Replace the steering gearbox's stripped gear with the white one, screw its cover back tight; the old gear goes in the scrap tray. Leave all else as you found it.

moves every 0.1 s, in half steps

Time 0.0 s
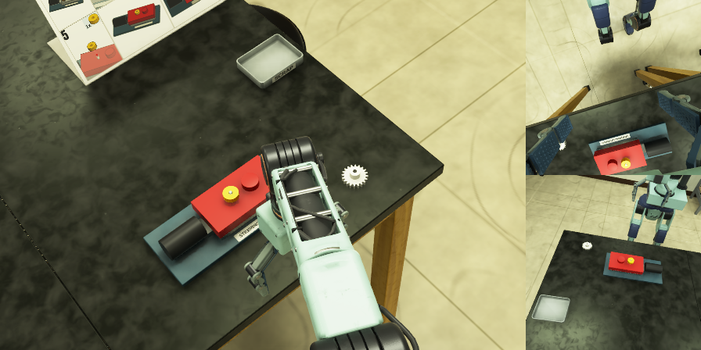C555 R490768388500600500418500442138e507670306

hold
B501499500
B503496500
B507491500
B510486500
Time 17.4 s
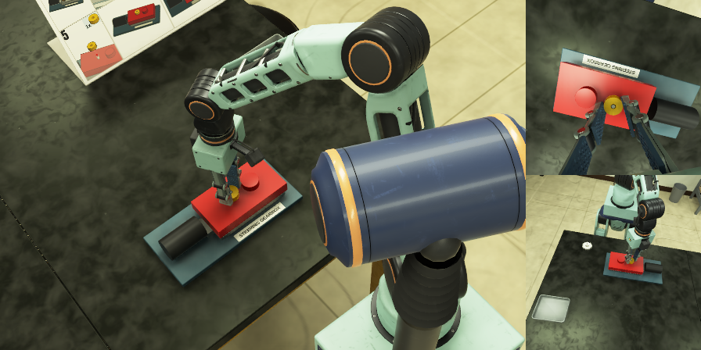C555 R457800447500600500473500404031e524680420

R501500501500392500500
R501500501501394499500
R501500501501392499500e523520536
R501502501500394500500
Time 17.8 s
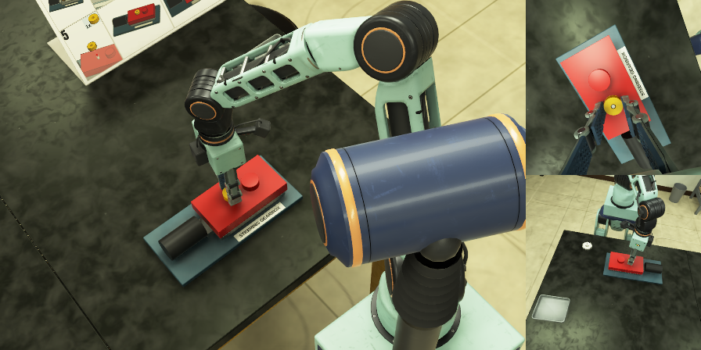C555 R457800447500600500552500415031e529684427

R501502501500396500500
R501502501500394500500
R501502501500394500500
R501502501500392500500e527534543
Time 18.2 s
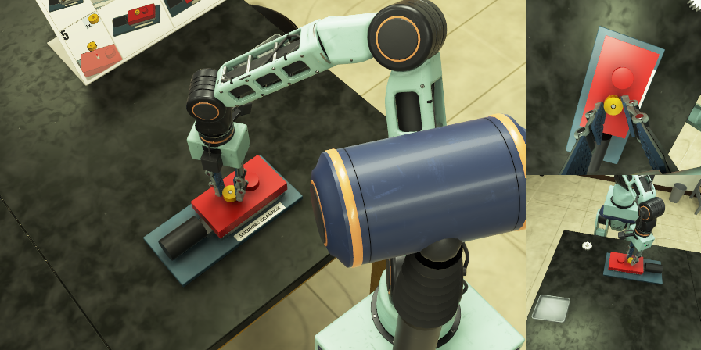C555 R457800447500600500598500478031e534689435

R501502501500392500500
R501502501500394500500
R501502501500392500500
R501502501500392500500e521544540
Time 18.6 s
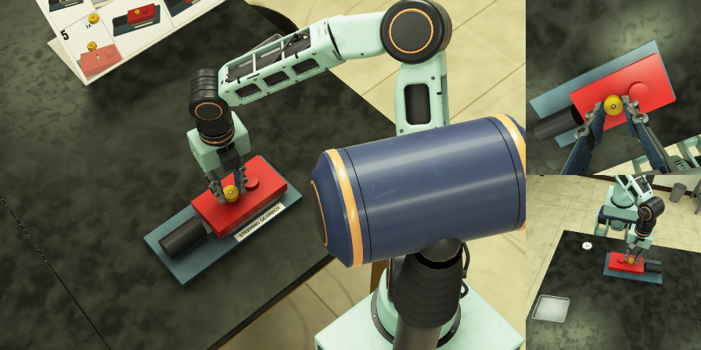C555 R457800447500600500583500556031e538697443

R501502501500392500500
R501502501500394500500
R501502501500394500500
R501502501500418500500
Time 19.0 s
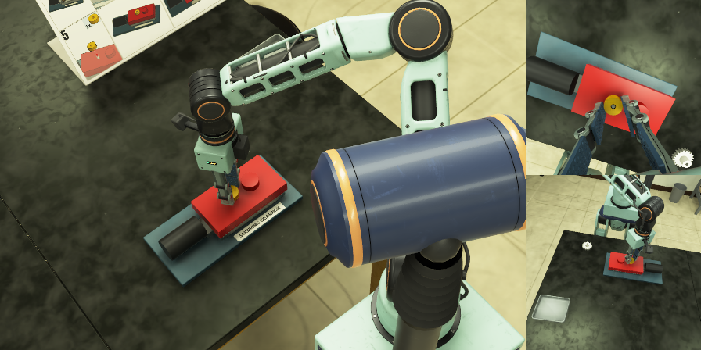C555 R457800447500600500517500599031e542706451

R501502501500460500500
hold
hold
R501502501500500500515
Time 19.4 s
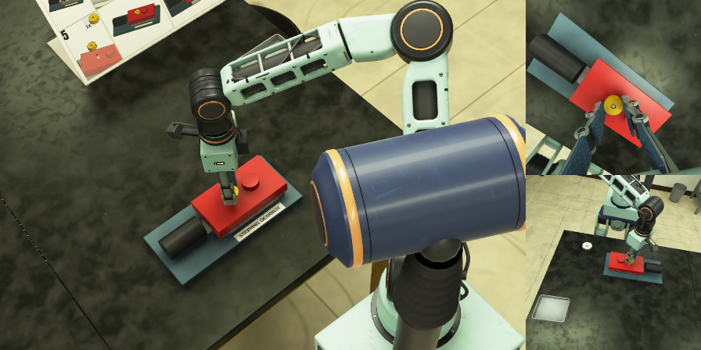C555 R457800447500600500499500600031e542708452

R501502501500500500508
hold
hold
R499500499
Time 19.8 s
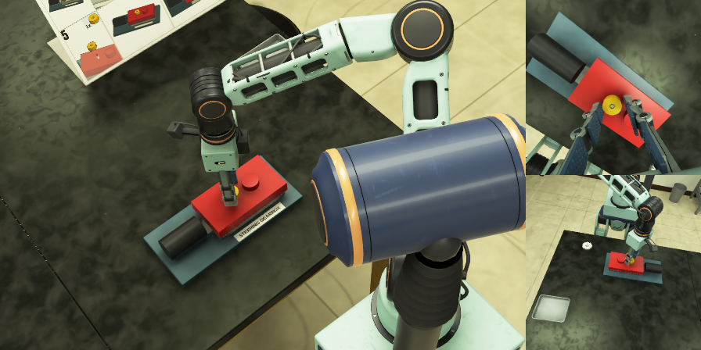C555 R457800448500600500499500600039e543709452

R499494499
R500490500500508500500e501498499
R500494500500544500500e499484490
R500498500500584500500
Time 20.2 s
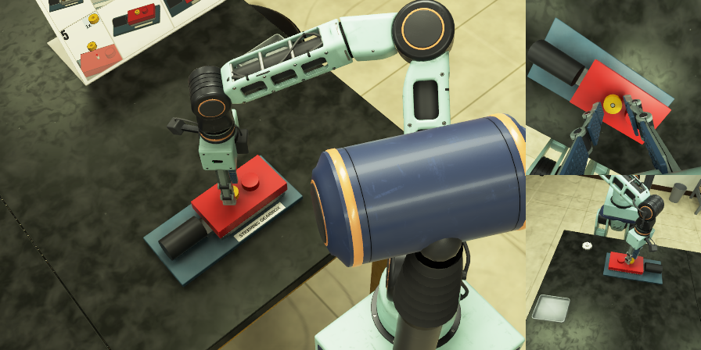C555 R457799447500600500513500599039e542707451

R499500499500600500500
R500500500500604500500
R500500500500604500500e486462467
R500498500500606500500
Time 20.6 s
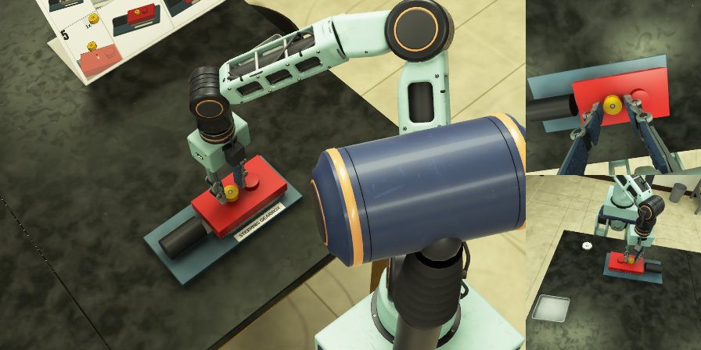C555 R457799447500600500579500562039e539698444

R500500500500606500500
R500500500500604500500
R500500500500606500500
R500498500500606500500e481470463
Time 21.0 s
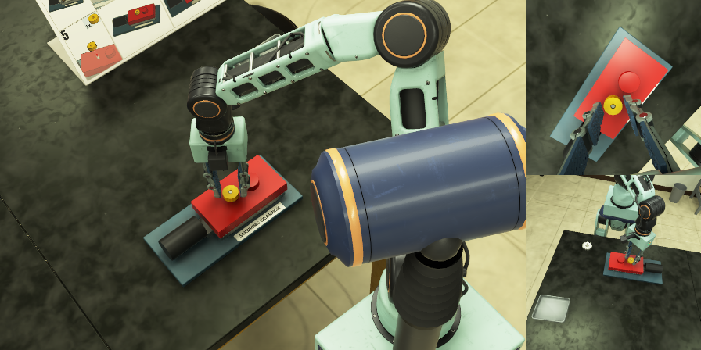C555 R457799447500600500599500486039e534689435

R500498500500602500500
R500500500500604500500
R500500500500604500500
R500500500500604500500
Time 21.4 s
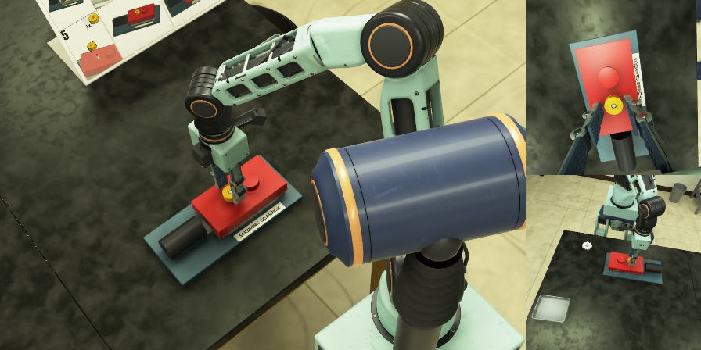C555 R457799447500600500560500420039e530684427

R500500500500604500500e483484470
R500500500500604500500
R500500500500604500500
R500498500500606500500
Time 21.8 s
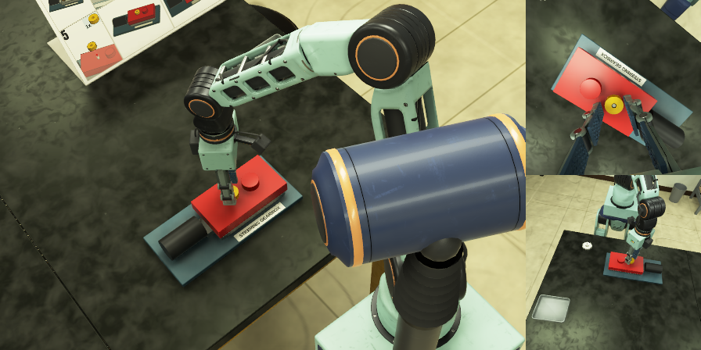C555 R457799447500600500486500401039e525681420

R500500500500606500500
R500500500500604500500
R500500500500602500500e489492483
R500500500500602500500
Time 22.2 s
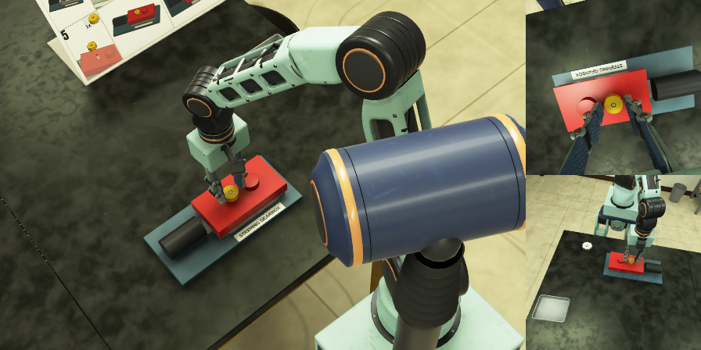C555 R457799447500600500425500434039e521679415

R500500500500604500500
R500500500501606501500
R500500500501604501500
R501500499499604501500
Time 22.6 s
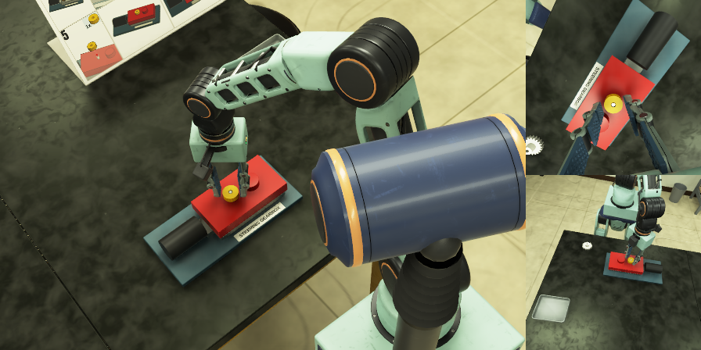C555 R457799447500600500401500516039e518677411

R500500500499606501500
R500500500500604500500
R500500500500604500500e492498491
R500500500500604500500
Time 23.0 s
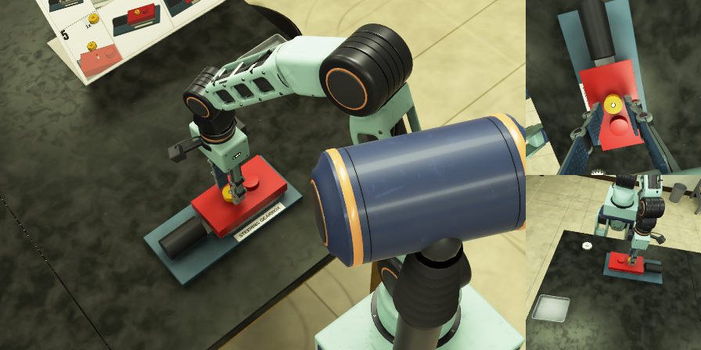C555 R457799447500600500443500582039e516677408

R500500500500602500500
R499500499500598500500
R500504500500576500500
R501508501500548500500
